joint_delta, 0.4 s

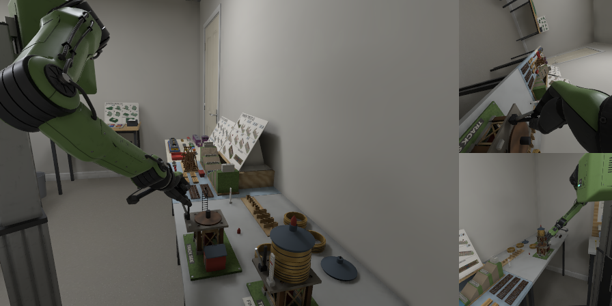R joints -53 52 114 3 -12, 278 -313 168, 58 -21 -79, 49 87 12, 0, tips 14 38 124, 16 55 126, 6 44 67, -10 38 58. Torso joints 909. Base. Camera -146 -915 524, 69 68 -26, 71 -70 3

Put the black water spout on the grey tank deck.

R485564534460542500t501508497i501492497m500500500r500500500 T502 B500500500
